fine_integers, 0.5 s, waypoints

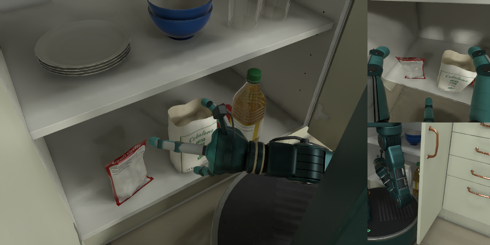R 90 346 235, 45 82 -36, 68 -57 -46, 148, tips 0 -90 149, 78 45 149, -78 45 150. Camera -367 229 739, 69 19 -69, 25 -97 -2
8955,34582,23535,-20016,-5627,-10072,14780,0,-9015,14914,7821,4515,14945,-7781,4492,14960

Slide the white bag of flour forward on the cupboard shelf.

done
